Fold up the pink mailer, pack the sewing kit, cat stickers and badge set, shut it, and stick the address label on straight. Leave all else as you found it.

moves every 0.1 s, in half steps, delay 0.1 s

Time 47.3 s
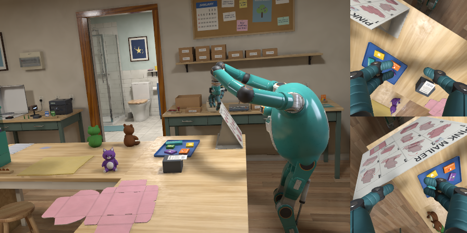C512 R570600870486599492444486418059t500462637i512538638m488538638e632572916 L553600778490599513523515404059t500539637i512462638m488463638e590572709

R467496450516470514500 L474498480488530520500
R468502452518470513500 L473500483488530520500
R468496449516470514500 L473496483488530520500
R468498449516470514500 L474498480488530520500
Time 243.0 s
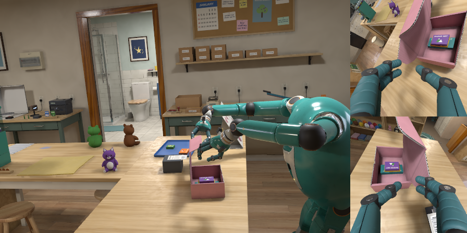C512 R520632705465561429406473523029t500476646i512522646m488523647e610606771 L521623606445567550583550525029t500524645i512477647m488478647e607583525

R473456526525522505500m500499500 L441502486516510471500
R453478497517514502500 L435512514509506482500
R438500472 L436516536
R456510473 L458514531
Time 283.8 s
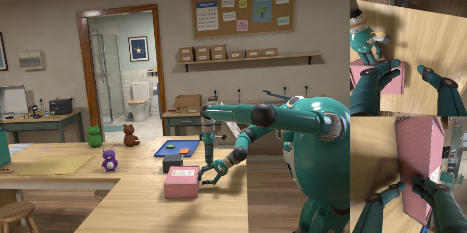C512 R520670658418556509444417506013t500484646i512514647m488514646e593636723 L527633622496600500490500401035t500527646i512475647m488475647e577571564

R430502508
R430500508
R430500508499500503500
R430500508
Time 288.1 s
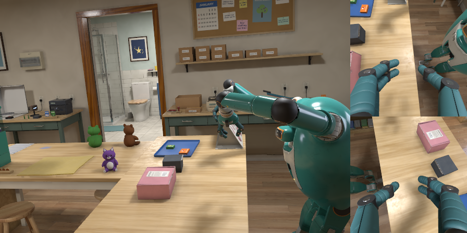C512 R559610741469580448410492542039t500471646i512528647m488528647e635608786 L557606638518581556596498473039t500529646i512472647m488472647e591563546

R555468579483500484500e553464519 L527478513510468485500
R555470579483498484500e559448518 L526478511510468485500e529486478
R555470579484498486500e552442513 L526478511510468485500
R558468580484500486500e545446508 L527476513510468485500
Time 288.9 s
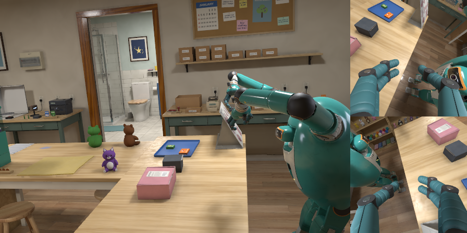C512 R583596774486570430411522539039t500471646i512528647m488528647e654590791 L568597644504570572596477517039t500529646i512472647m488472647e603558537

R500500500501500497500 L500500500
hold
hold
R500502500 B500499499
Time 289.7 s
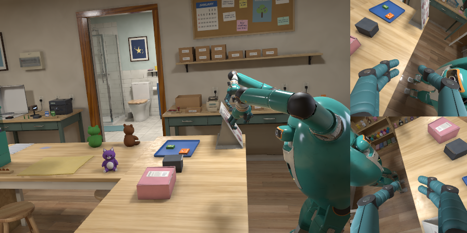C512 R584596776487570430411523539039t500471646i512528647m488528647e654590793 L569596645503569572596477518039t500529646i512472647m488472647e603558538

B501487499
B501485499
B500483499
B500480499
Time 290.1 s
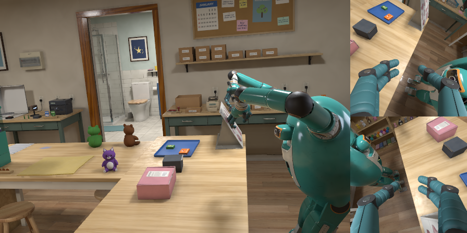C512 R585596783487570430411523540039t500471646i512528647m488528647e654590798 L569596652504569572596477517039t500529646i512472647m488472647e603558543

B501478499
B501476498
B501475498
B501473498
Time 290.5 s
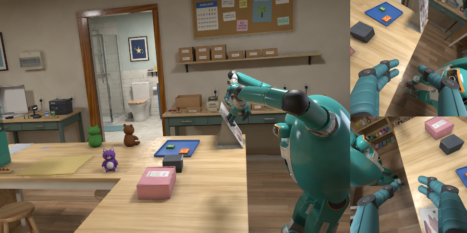C512 R586596793486570430411523540039t500471646i512528647m488528647e656590807 L570596662504569572596477517039t500529646i512472647m488472647e604558553

B501471498
B501469498
B501467498
B501466498
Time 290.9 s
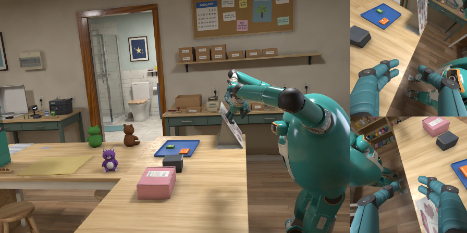C512 R588596806486570430411523541039t500471646i512528647m488528647e658590820 L571596675504569572596477516039t500529646i512472647m488472647e604558566

B501465498
B501464498
B501463498
B502462498
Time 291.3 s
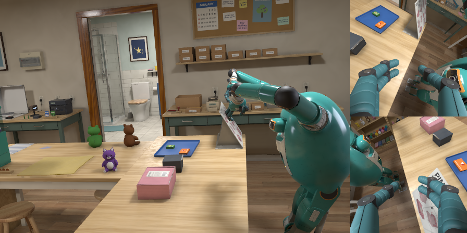C512 R591596822485570430412523541039t500471646i512528647m488528647e660590835 L572596691505569572596477516039t500529646i512472647m488472647e605558581

B502461497
B501461497
B501460497
B501460498
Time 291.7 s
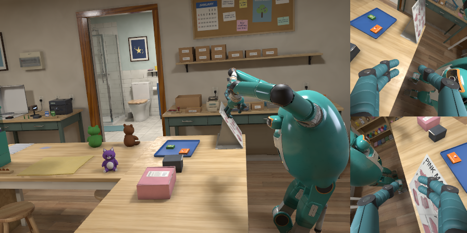C512 R593597840485570430412523542039t500471646i512528647m488528647e663590852 L574597709505569572596477515039t500529646i512472647m488472647e606558599

B501460498
B502460497
B502460497
B501459498
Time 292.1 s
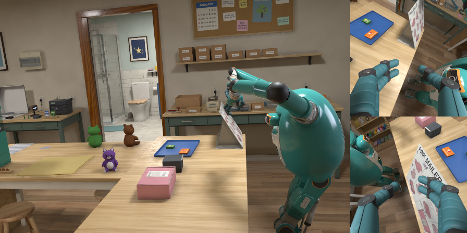C512 R596596855484570430412523542039t500471646i512528647m488528647e666590869 L576596725506569572596477514039t500529646i512472647m488472647e607558616

B501460498
B501461497
B501461497
B501462498
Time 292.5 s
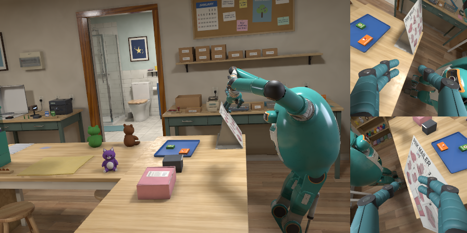C512 R599596875484570430413523543039t500471646i512528647m488528647e669590887 L578596745506569572596477514039t500529646i512472647m488472647e608558634

B502464498
B502465498
B501466498
B501467498
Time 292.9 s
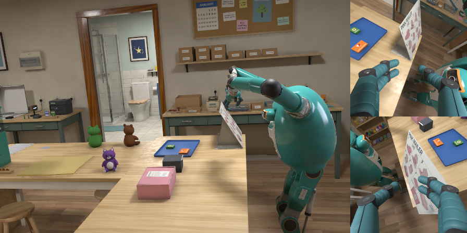C512 R601596892483570430413523544039t500471646i512528647m488528647e672590902 L579596761507569572596477513039t500529646i512472647m488472647e609558650

B501469498
B501470498
B501472498
B501474498
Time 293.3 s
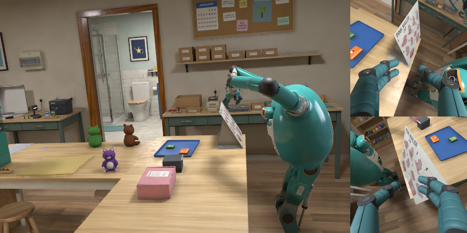C512 R604596905483570430413523544039t500471646i512528647m488528647e674590916 L581596775507569572597477512039t500529646i512472647m488472647e610558664

B501476498
B501477499
B500479499
B500482499
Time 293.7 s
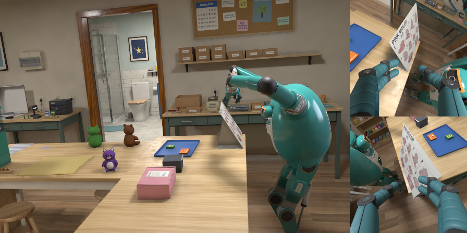C512 R606596916483570430413523545039t500471646i512528647m488528647e676590927 L583596786508569572597477512039t500529646i512472647m488472647e611558676

B501484499
B501487499
B500489499
B500491499
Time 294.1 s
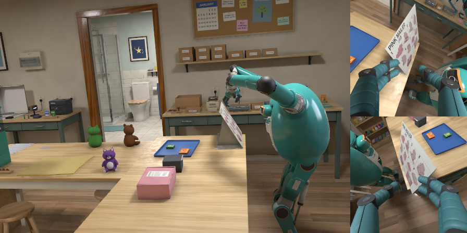C512 R607596922482570430414523545039t500471646i512528647m488528647e678590934 L584596792508570571597477512039t500529646i512472647m488472647e612558683

B500493500
B500496500
hold
hold
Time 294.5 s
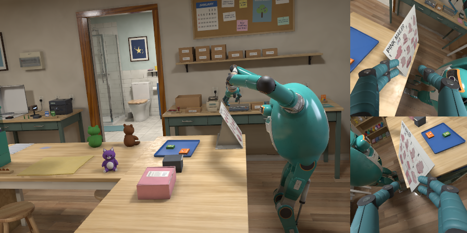C512 R608596925482570430414523545039t500471646i512528647m488528647e678590937 L584596795508570571597477512039t500529646i512472647m488472647e612558686

hold
hold
hold
R493532504 L494532501
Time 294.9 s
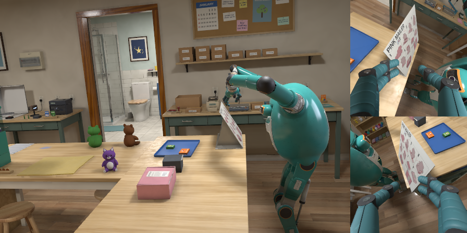C512 R608596925482570431414523545039t500471646i512528647m488528647e678590937 L584596795508569572597477512039t500529646i512472647m488472647e612558686

R486562503 L484564499
R482578505 L480578501
R483574507 L482574500
R485574506 L485574501
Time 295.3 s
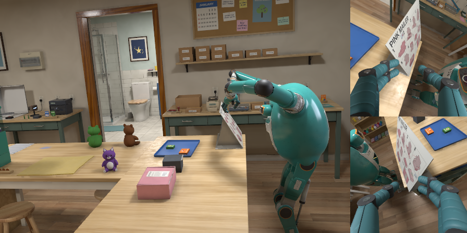C512 R605609926482570430414523545039t500471646i512528647m488528647e679595937 L581609795508569572597477511039t500529646i512472647m488472647e609562686

R484574504 L484574499e483520507
R484576504 L482576500
R484574504 L482574500
R487574500 L486574503
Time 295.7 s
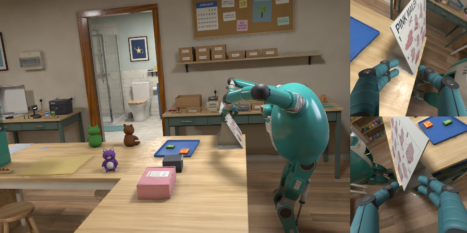C512 R602625927483570430414523545039t500471646i512528647m488528647e678603937 L577626795508569572597477511039t500529646i512472647m488472647e605567688

R490570494 L493570508
R500560482 L508560519
R507546471 L518546525
R508526477 L517524518
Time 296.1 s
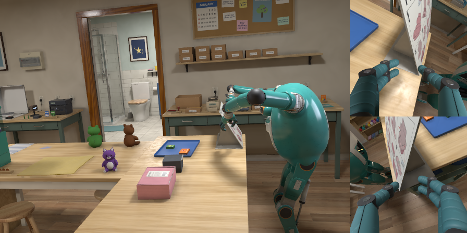C512 R600640924483570431414523545039t500471646i512528647m488528647e678610936 L577640798508569571597477511039t500529646i512472647m488472647e600574691

L507508505
hold
hold
hold
R498506483e505498502 L507506517500498500500e491488516
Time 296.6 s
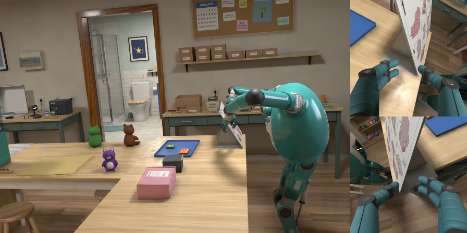C512 R601642922483570431414523545039t500471646i512528647m488528647e681612936 L579642800508569572597477511039t500529646i512472647m488472647e598574692

R495510464e507502501 L511510533e481484533
R493512456498498501500e502510499 L514512540500498500500
R491510457e499512498 L513510538
R491514457500498500500e499510498 L515514537500498500500
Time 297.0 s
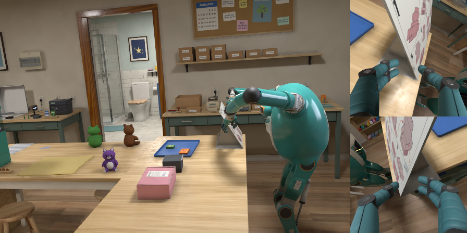C512 R600643916483570430413523544039t500471646i512528647m488528647e682613936 L580644805507569572597477512039t500529646i512472647m488472647e595572698

R493512461 L512514536
R496506475 L508506523500498500500
hold
hold
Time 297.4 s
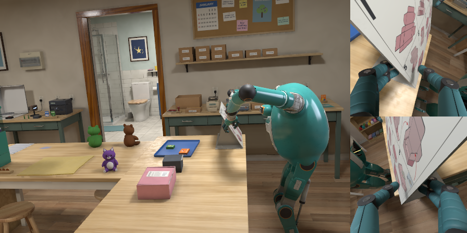C512 R599646908484570430413523543039t500471646i512528647m488528647e682614936 L583646812506569572596477514039t500529646i512472647m488472647e592569706

hold
Rt500504500i500496500m500496500 Lt500494500i500505500m500505500
Rt500505500i500495500m500495500 Li500506500
Rt500505500i500495500 Lt500494500m500506500
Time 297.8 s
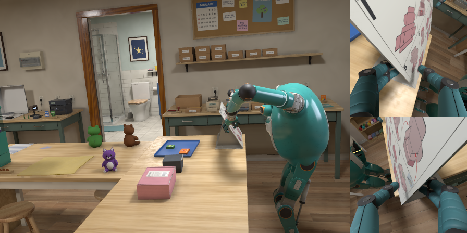C512 R599646908483570430413523543038t500472646i512527647m488527646e682614936 L583646812506569572596477514038t500528646i512473647m488473647e592569706

Rt500505500i500495500m500495500 Lt500494500i500506500m500506500
Rt500505500i500495500m500495500 Lt500494500i500506500m500506500
Rt500505500i500495500m500495500 Lt500494500i500506500m500506500
Rt500505500i500495500m500495500 Lt500494500i500506500m500506500
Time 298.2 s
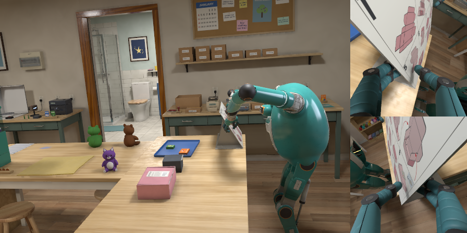C512 R599646908483570430413523543026t500478645i512521647m488521646e682614936 L583646812506569572596477514023t500520646i512480647m488480647e592569706

Rt500505500i500495500m500495500 Lt500494500i500506500m500506500
Rt500505500i500495500m500495500 Lt500494500i500506500m500506500
Rt500505500i500495500m500495500 Lt500494500i500506500m500506500
Rt500505500i500495500m500495500 Lt500494500i500506500m500506500
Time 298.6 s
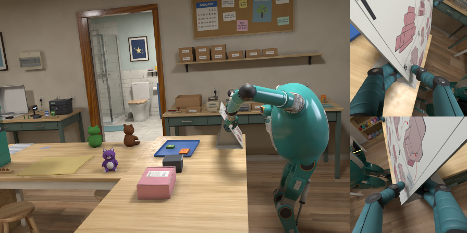C512 R599646908483570430413523543014t500484645i512515647m488515647e682614936 L583646812506569572596477514009t500512646i512487647m488487647e592569706

Rt500505500i500495500m500495500 Lt500494500i500506500m500506500
Rt500505500i500495500m500495500 Lt500499499i500502499m500506499
Rt500505500i500494500m500495500 Lt500493496i500505497m500505497
Rt500500499i500497500m500495500 Lt500487493i500509495m500508495
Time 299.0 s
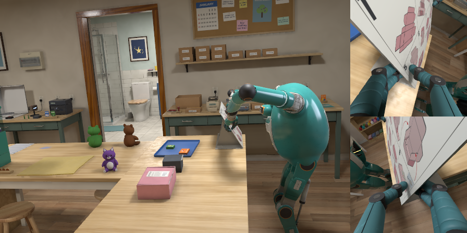C512 R599646908483570430413523543003t500490646i512510647m488510647e682614936 L583646812506569572596477514001t500509647i512491648m488491648e592569706

Rt500503498i500497498m500498499 Lt500483491i500512494m500511494
Rt500509496i500493497m500494497 Lt500484492i500512495
Rt500515493i500490495m500491495
R500498500t500516493i500489495m500490495 L500498500
R500488500i500488494 L500488500t500486493
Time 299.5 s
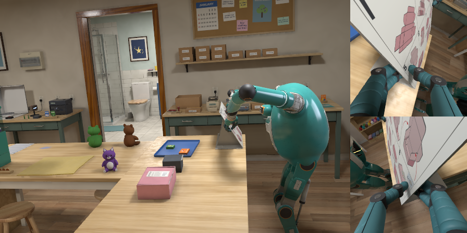C512 R599646908484570430413523543000t500492645i512508647m488508646e682614936 L583646812506569572596477514000t500507645i512491647m488492646e592569706

R500476500m500489495 L500476500
R500468500 L500468500
R500470500 L502470499
R500482500 L502482499
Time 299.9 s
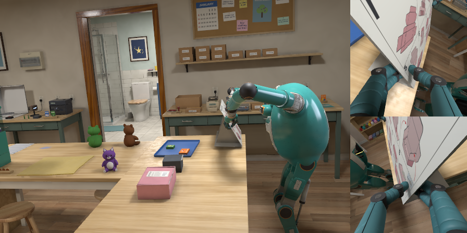C512 R599641908483570430413523543000t500493645i512508646m488508646e681613936 L583641812506569572596477514000t500507645i512492646m488492646e593567705

hold
hold
hold
B500501500
B500503500
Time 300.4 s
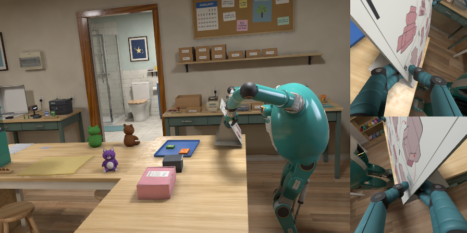C512 R599640908484570430413523543000t500493645i512508646m488508646e681612936 L583640812506569572596477514000t500507645i512492646m488492646e593566705

L499500498 B499505499
B499507498
R500498500 B499508498
B499510498
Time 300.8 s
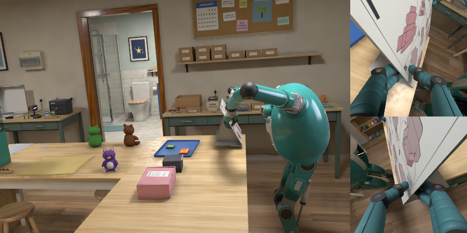C512 R599640906483570430413523544000t500493645i512508646m488508646e681612934 L583640810507569572596477513000t500507645i512492646m488492646e593566703

B499512498
B499514497
B498516497
B498518497
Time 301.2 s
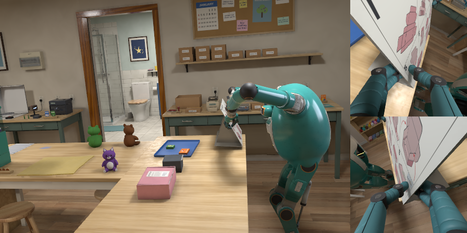C512 R599640902483570430413523544000t500493645i512508646m488508646e682612929 L583640807507569572596477513000t500507645i512492646m488492646e592566698

B498519496
B498521496
B497522496
B497524495
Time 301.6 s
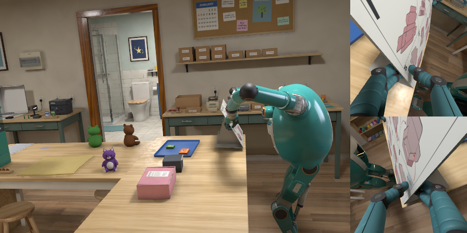C512 R600640894482570430414523545000t500493645i512508646m488508646e683612921 L582640798508569572597477512000t500507645i512492646m488492646e590566691

B497525495
B498527495
B497528494
B497530494
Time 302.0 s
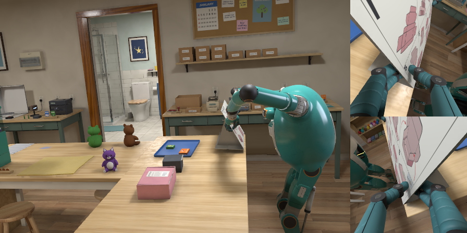C512 R601640884481570431414523546000t500493645i512508646m488508646e684612910 L581640788509569571597477510000t500507645i512492646m488492646e588566681

B497531494
B497532494
B496533493
B496535493
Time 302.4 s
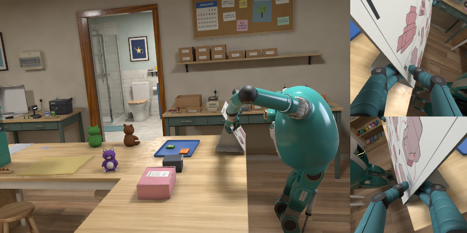C512 R601640871480570431415523548000t500493645i512508646m488508646e685612896 L580640776510569571597477508000t500507645i512492646m488492646e585566670

B496536493
B496536493
B496537492
B497538492
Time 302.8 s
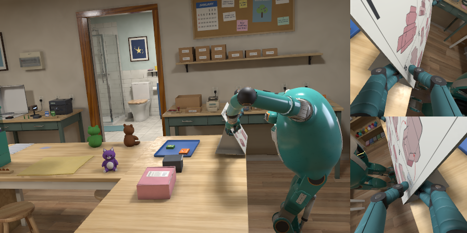C512 R602640857478570432416523550000t500493645i512508646m488508646e686612881 L579640763512569571597477506000t500507645i512492646m488492646e581566656

Rt500513494i500489495m500488494 B496539492
B496539493
B496539493
B496540492
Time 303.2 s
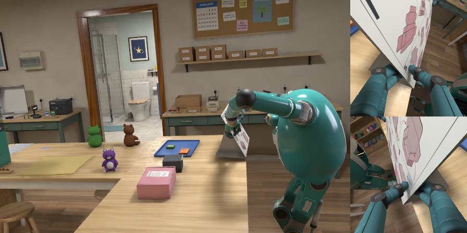C512 R602640842476570432418523552000t500492645i512508646m488508646e687612864 L576640748514569571597477504000t500507645i512492646m488492646e576566642

B496541491
B496541492
B496541492
B495541492
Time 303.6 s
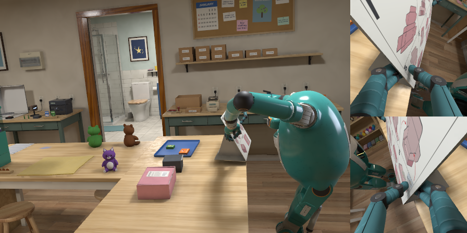C512 R602640826475570433419523554000t500492645i512508646m488508646e687612846 L574640733515569570597477501000t500507645i512492646m488492646e571566627

B495541492
B496541492
B496540492
B496540492
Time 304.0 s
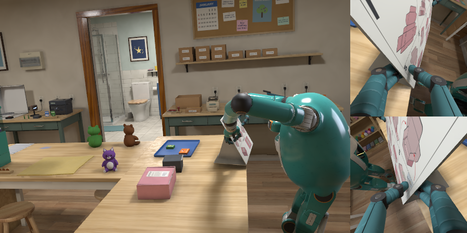C512 R601640810473570433420523556000t500492645i512508646m488508646e687612828 L571640718517569570597477499000t500507645i512492646m488492646e566566612

B496540492
B496540492
B496539492
B496538492
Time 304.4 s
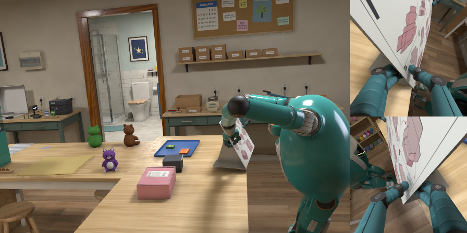C512 R600640795472570434422523558000t500492645i512508646m488508646e686612810 L568640703519569570597477497000t500507645i512492646m488492646e560566597

Lt500487494m500512495 B496538493
B496537493
B496536493
B496535493
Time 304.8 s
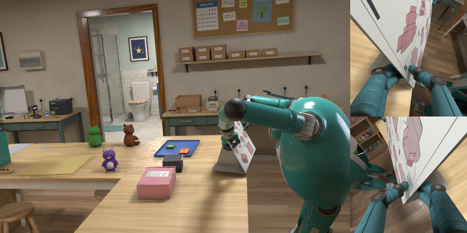C512 R599640780470570435423523560000t500492645i512508646m488508646e685612794 L565640689520569569597477495000t500507645i512492646m488492646e554566583

B497534493
B497533493
B497531494
B497530494
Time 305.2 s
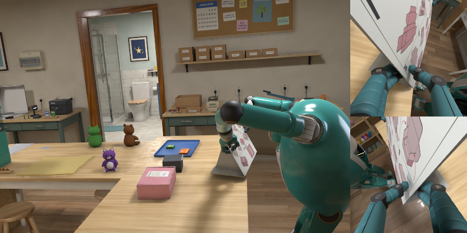C512 R597640767469570435424523561000t500492645i512508646m488508646e684612779 L561640677522569569597477493000t500507645i512492646m488492646e549566571

B497529494
B497528494
B497526495
B497524496
